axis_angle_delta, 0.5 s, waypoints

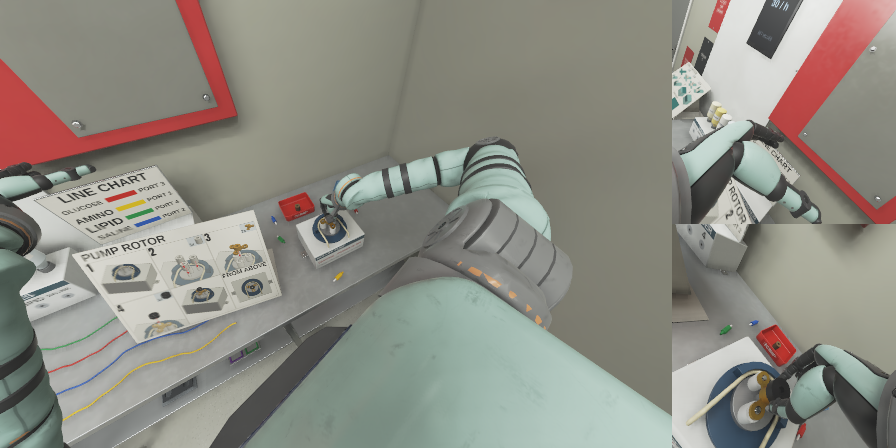R 402 -378 153, -1 1 -100, 99 -14 -2, 12, tips 7 23 104, 14 56 105, 6 38 53. L 507 45 522, 62 -75 -21, -76 -65 8, 81, tips 13 10 103, 18 -89 104, 3 -89 105. Base. Head -45 52. Camera 46 -56 725, 44 -44 -79, -71 -71 0

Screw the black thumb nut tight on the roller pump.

right position: 0.0 0.0 0.0; rotation: -0.03 -0.02 -1.00 24.5; gripper: 0.0; thumb: 1.4 3.9 -2.0; index: 0.6 -3.6 -2.0; middle: 0.0 0.0 -0.1
left position: 0.0 0.0 0.0; rotation: -0.46 -0.78 -0.42 0.1
base: 0.1 0.0 0.0
head: 0.1 -0.1
